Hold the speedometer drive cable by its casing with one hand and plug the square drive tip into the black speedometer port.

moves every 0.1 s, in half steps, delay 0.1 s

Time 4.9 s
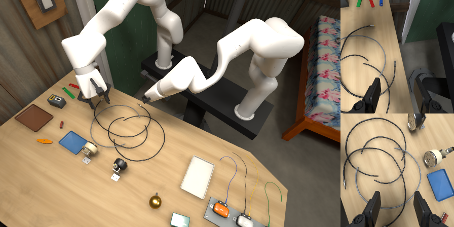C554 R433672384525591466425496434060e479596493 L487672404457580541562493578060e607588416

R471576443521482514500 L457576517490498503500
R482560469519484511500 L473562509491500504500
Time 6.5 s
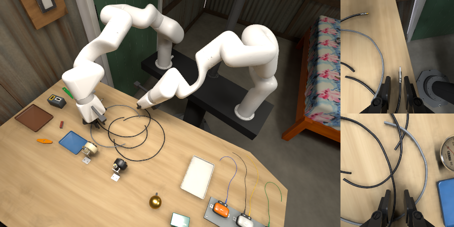C554 R429698376519597483433500426024e472615476 L477698411455582535561500579024e591598417

R503526505 L495522512
R502520504498502501500 L496520506
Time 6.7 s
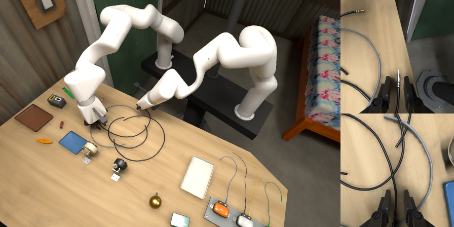C554 R429702377519597483432501427024e471616475 L476701413455582535561500579024e589599417

R502518504 L497520508
R499512503 L498514505
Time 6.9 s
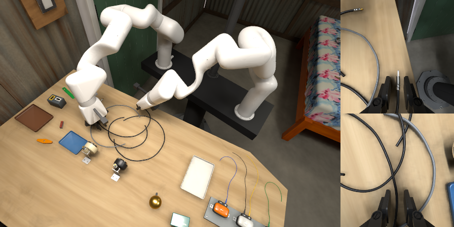C554 R429704377519597482432500427024e472615476 L476703413455582535562500579024e588600417

hold
hold
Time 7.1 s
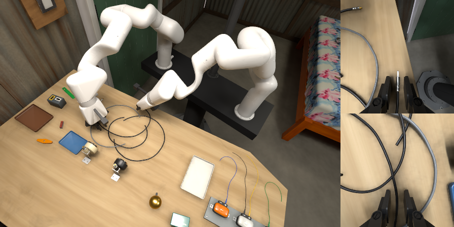C554 R429704377519597482432500427024e471615476 L476703413454582535561500579024e587600417

R501504502500500500490 L501504502500500500476
R501504502500500500490
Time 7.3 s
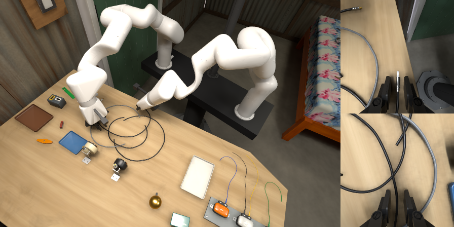C554 R429704377519597482432500427024e471615476 L476703413455582535561500579024e587600417

R500504500502500499490
R497504499500500500484
